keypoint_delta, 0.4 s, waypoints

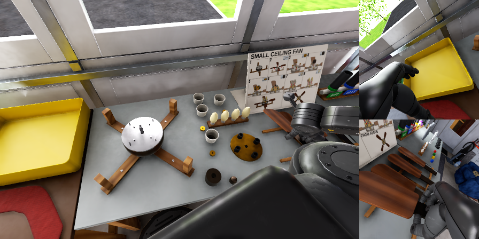R 463 547 332, -2 100 9, 98 0 18, 13, tips 17 27 107, 17 65 108, 6 43 67, -10 40 59, -21 40 54. L -522 321 161, 0 100 0, 47 0 -88, 96, tips 15 12 123, 21 -106 124, 4 -106 125, -13 -107 122, -28 -104 102. Base. Head -28 52. Camera 647, 0 79 61, 100 0 0

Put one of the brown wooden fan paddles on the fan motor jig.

R406448511521497527496498509t501510496i502487494m500500496r500501498l500501498 L499500501501500499500500499 E501500
